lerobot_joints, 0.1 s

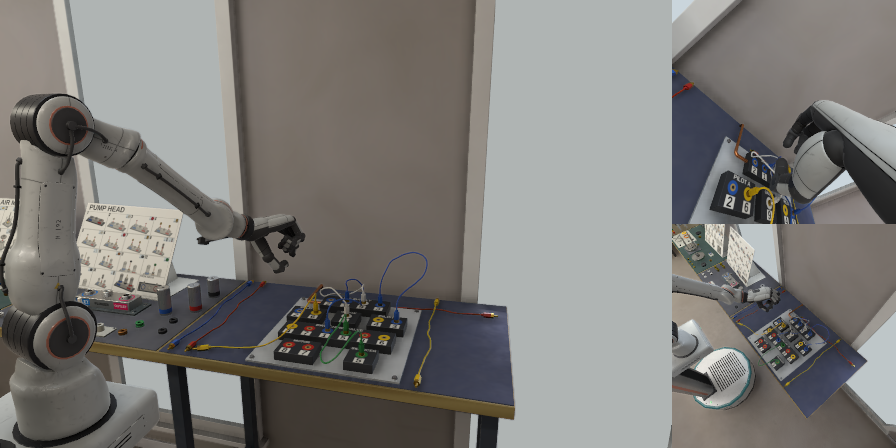R joints 17 4 127 37 -20 -43, 654 -217 1027, 33 -42 -85, 91 -12 41, 11, tips 25 44 155, 25 90 157, 9 62 105, -14 56 94, -30 56 84. Torso joints 500. Base. Camera -542 -717 1477, 92 28 -26, 29 -96 -2
{"j1.pos": 16.5, "j2.pos": 3.9, "j3.pos": 126.9, "j4.pos": 36.6, "j5.pos": -20.2, "j6.pos": -43.0, "grip.pos": 8, "thumb_x.pos": 24.7, "thumb_y.pos": 43.8, "thumb_z.pos": 154.6, "index_x.pos": 24.8, "index_y.pos": 90.2, "index_z.pos": 156.7, "middle_x.pos": 8.6, "middle_y.pos": 61.6, "middle_z.pos": 105.1, "ring_x.pos": -13.6, "ring_y.pos": 56.5, "ring_z.pos": 93.6, "little_x.pos": -30.1, "little_y.pos": 55.8, "little_z.pos": 84.1, "t1.pos": 500.0, "forward.pos": 0.0, "left.pos": 0.0, "turn_left.pos": 0.0}

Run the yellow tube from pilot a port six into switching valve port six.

{"j1.pos": 16.7, "j2.pos": 2.3, "j3.pos": 130.2, "j4.pos": 15.4, "j5.pos": -18.1, "j6.pos": -22.8, "grip.pos": 8, "thumb_x.pos": 24.7, "thumb_y.pos": 43.8, "thumb_z.pos": 154.6, "index_x.pos": 24.5, "index_y.pos": 89.8, "index_z.pos": 156.4, "middle_x.pos": 8.6, "middle_y.pos": 61.3, "middle_z.pos": 105.0, "ring_x.pos": -13.6, "ring_y.pos": 56.5, "ring_z.pos": 93.6, "little_x.pos": -30.3, "little_y.pos": 56.3, "little_z.pos": 83.9, "t1.pos": 499.9, "forward.pos": -0.1, "left.pos": 0.0, "turn_left.pos": 0.0}
